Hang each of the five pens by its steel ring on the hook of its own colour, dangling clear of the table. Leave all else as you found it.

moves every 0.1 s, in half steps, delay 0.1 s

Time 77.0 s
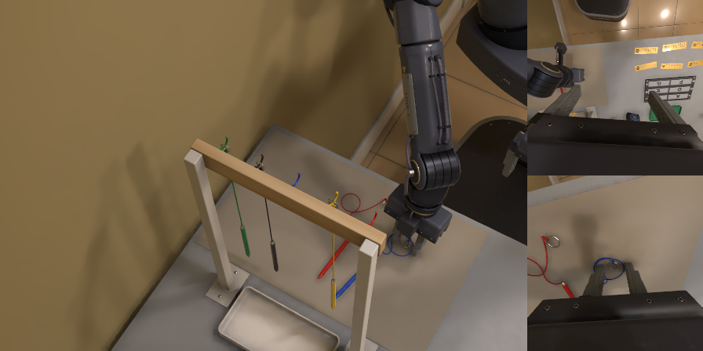C560 R544855412487598483579500438034e544748483 L588777397500600500575500434110e657711435

hold
hold
R501498502500500500497
hold
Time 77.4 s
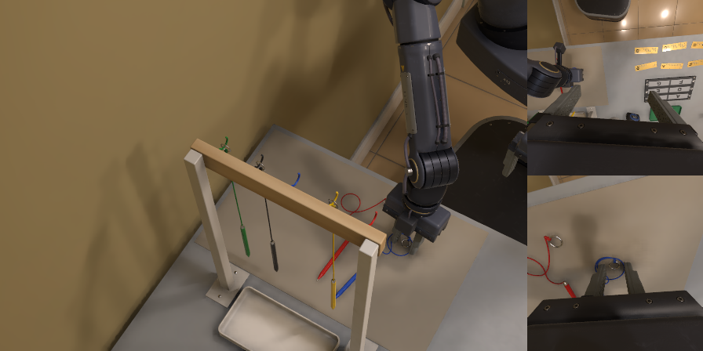C560 R544855413487598483579500438027e544748483 L588777397500600500575500434110e657711435

R501498502500500500497
hold
R501500502500500500497
hold
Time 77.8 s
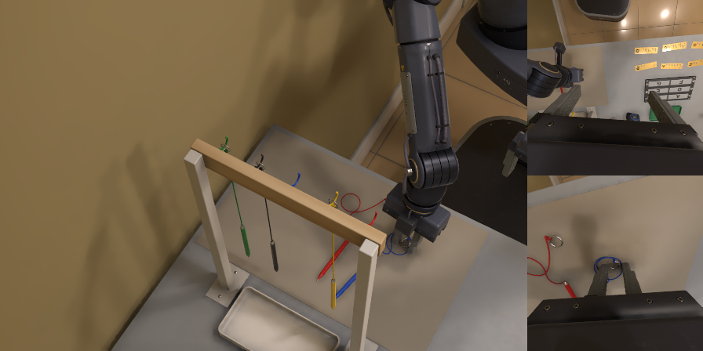C560 R544855413487598484579500438021e544748483 L588777397500600500575500434110e657711435

R501498502500500500497
hold
R501498502500500500497
hold
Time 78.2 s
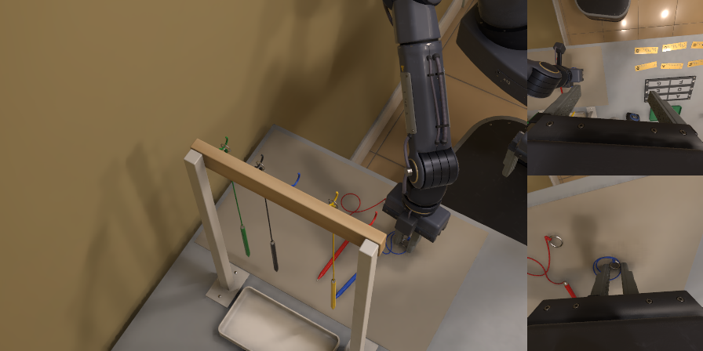C560 R544855413487598484579500438015e544748483 L588777397500600500575500434110e657711435

hold
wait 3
R501500502500500500497
hold
R501500502500500500519
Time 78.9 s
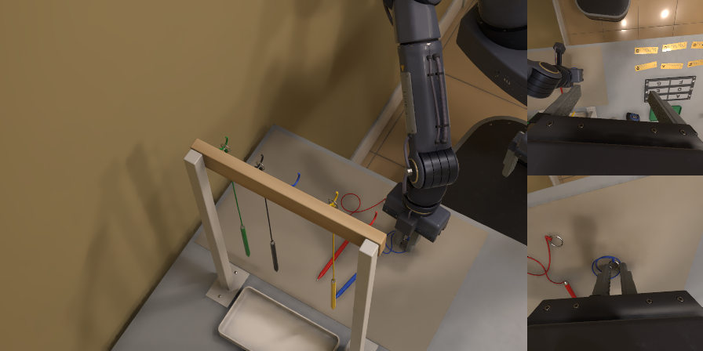C560 R544855413487598484579500438015e544748483 L588777397500600500575500434110e657711435

R501498502
R501496502
R501492502
R503488501
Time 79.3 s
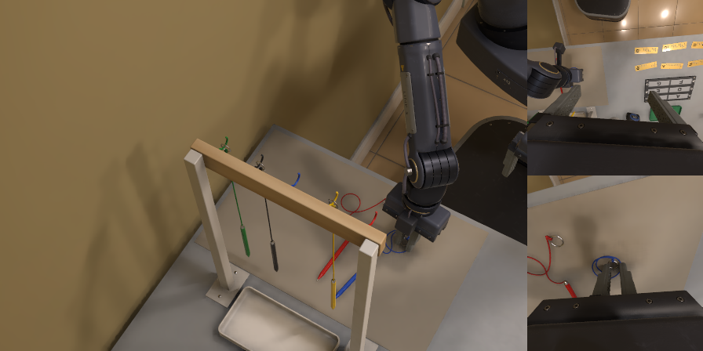C560 R544854413487598484579500438029e544748483 L588777397500600500575500434110e657711435

R504482503
R504478505
R505478506
R505484506
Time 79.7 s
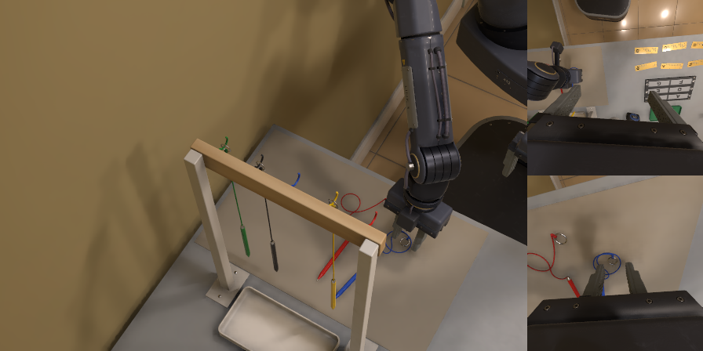C560 R545850413487598484579500438034e544745485 L588777397500600500575500434110e657711435

hold
hold
hold
R499502503502500499492
R499506503506500495500
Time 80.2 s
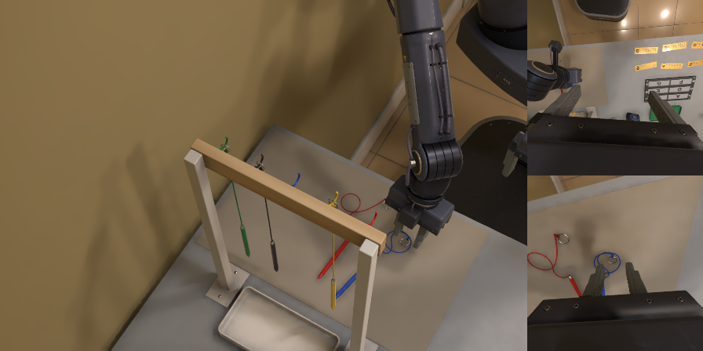C560 R545850414487598485579500438034e544745485 L588777397500600500575500434110e657711435

R499512503511502490500
R499516503514502488500
R499516503513502489500
R501514502511502490500
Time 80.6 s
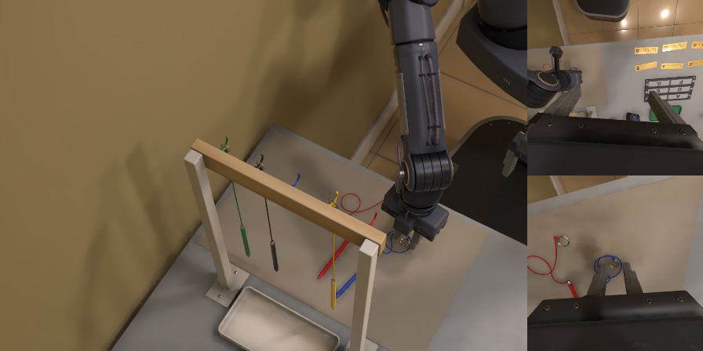C560 R544853414495600494578500437026e542751483 L588777397500600500575500434110e657711435

R501512502508500494500
R501510502505500497500
R501508502
R501504502
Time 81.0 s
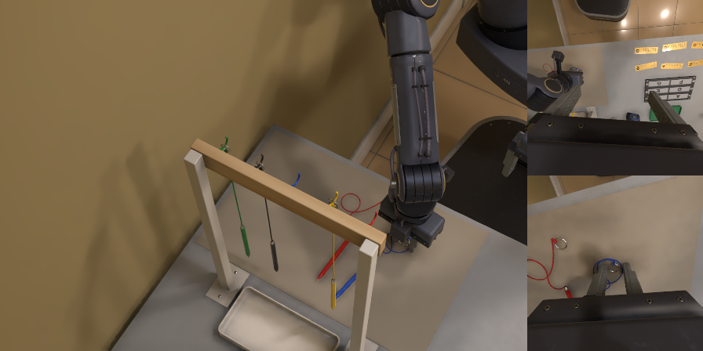C560 R544856414498600499578500437026e542755481 L588777397500600500575500434110e657711435

R501502502
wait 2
R499502503500500500497
hold
R497502504500500500500
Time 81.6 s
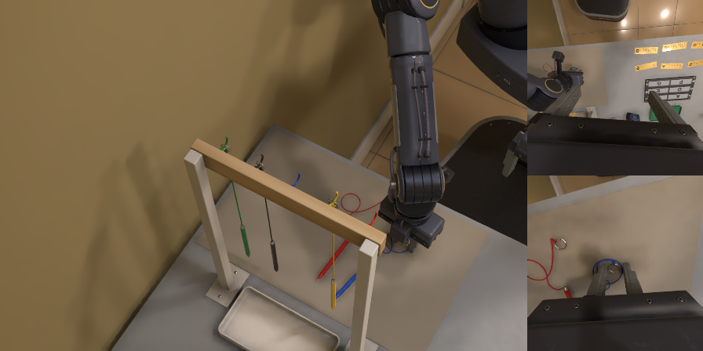C560 R544856414499600499578500437026e542755481 L588777397500600500575500434110e657711435

hold
hold
R501502502500500500497
hold
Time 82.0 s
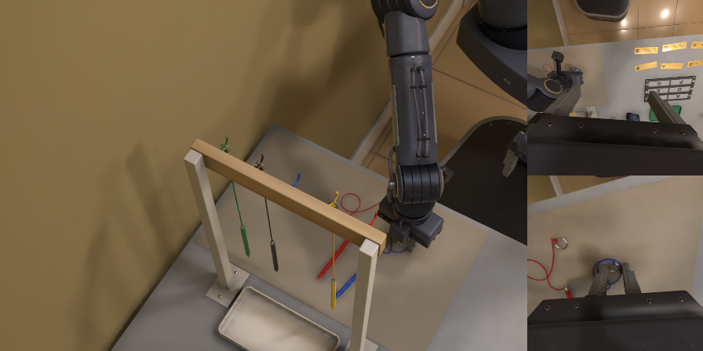C560 R544856414499600499578500437020e541755481 L588777397500600500575500434110e657711435

R501502502500500500497
hold
R501502502498500501497
hold
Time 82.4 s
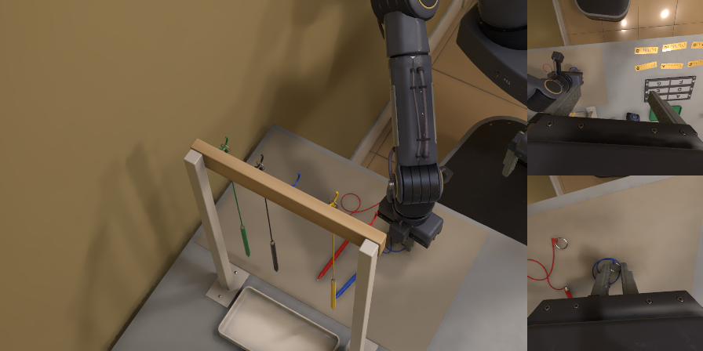C560 R544856414499600499578500437017e541755481 L588777397500600500575500434110e657711435

hold
R501490502500500500496
R500476500
R496454497495500504500
